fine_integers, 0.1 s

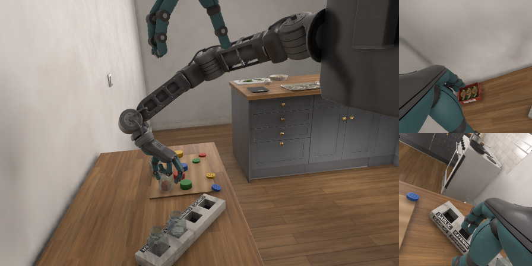R 411 -434 142, 1 1 -100, -71 71 0, 53, tips 15 13 124, 24 81 125, 6 81 125, -10 40 64. L 454 -59 573, 0 0 -100, -100 0 0, 96, tips 15 12 123, 21 -106 124, 4 -106 125, -13 -107 122. Base. Camera 639 349 591, -39 -85 -35, -90 43 -6
41137,-43389,14213,-11996,28890,84,5322,1486,1286,12408,2415,8087,12498,646,8130,12526,-1006,4046,6397,45450,-5930,57319,22213,-22206,3,9600,1509,1200,12309,2107,-10573,12421,398,-10627,12528,-1253,-10685,12157,0,0,0

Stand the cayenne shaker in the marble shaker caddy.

39901,-49239,13813,-13414,28377,-12,5309,1493,1267,12409,2413,8110,12499,640,8094,12521,-1012,4051,6564,45456,-5930,57327,22218,-22208,-3,9600,1509,1200,12309,2107,-10573,12421,398,-10628,12528,-1253,-10685,12157,0,4,-1
